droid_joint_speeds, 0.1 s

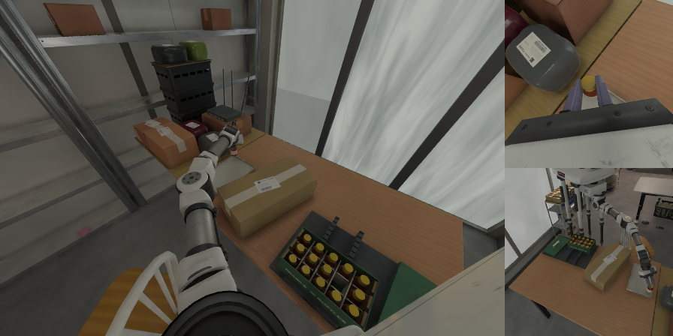R joints -7 83 87 42 116 46 -29, 1062 -215 127, 68 -19 -71, -27 -96 0, 24. Torso joints 621. Base. Head -21 41. Camera 249 -29 670, 70 -26 -66, -35 -94 0

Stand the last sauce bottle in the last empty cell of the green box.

[-0.37, 0.19, -0.23, 0.64, -0.46, 0.25, 0.69, 0.82, 0.000, 0.000, 0.000, 0.00, 0.00, 0.00]
